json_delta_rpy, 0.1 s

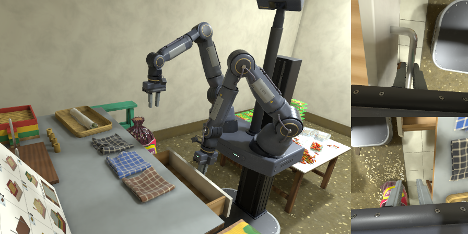R 410 -319 952, 0 0 -100, 100 1 0, 28. L 344 10 703, 16 1 -99, -99 0 -16, 12. Base. Camera 1046 675 1390, -57 -72 -39, -80 59 7

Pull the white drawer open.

{"left": {"position": {"x": -10.5, "y": -0.7, "z": 0.1}, "rotation": {"roll": -0.1, "pitch": 1.4, "yaw": 0.0}, "grip": 0.00}}
